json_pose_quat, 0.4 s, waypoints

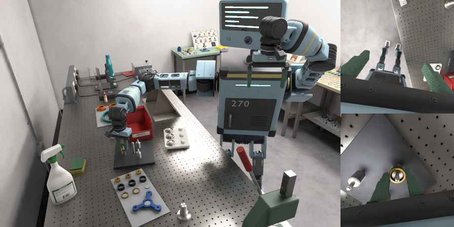R 331 -670 63, -1 -1 -100, -16 -99 1, 32. L 432 2 478, 0 0 -100, 0 -100 0, 110. Base. Camera 1373 -177 833, -87 -18 -46, -18 98 -5
{"right": {"position": [0.331, -0.670, 0.063], "rotation": [0.006, 0.997, -0.080, -0.005], "gripper": 0.032}, "left": {"position": [0.432, 0.002, 0.478], "rotation": [0.000, 1.000, 0.001, 0.001], "gripper": 0.110}, "base": [0.000, 0.000, 0.000]}

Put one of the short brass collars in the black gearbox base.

{"right": {"position": [0.332, -0.670, 0.037], "rotation": [0.007, 0.997, -0.081, -0.004], "gripper": 0.023}}
